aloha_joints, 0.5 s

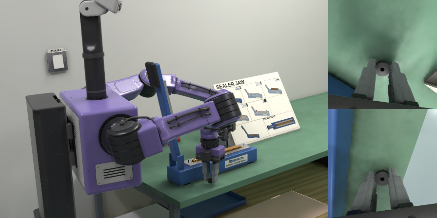R joints 103 4 64 87 84 78 17, 458 53 30, 0 0 -100, 60 -80 0, 23. L joints 100 26 44 46 -29 -82 -15, 657 326 30, 0 0 -100, 74 67 0, 24. Torso joints 719. Base. Camera -284 -1479 736, 34 91 -25, 93 -36 -5
[1.753, 0.453, 0.767, 0.809, -0.503, -1.428, -0.268, 0.25, 1.797, 0.070, 1.111, 1.513, 1.460, 1.365, 0.302, 0.24, 0.719, 0.000, 0.000, 0.000]

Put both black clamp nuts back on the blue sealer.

[1.851, 0.253, 0.743, 0.682, -0.311, -1.624, 0.282, 0.14, 1.916, -0.088, 1.231, 1.378, 1.585, 1.585, -0.444, 0.14, 0.719, 0.000, 0.000, 0.000]
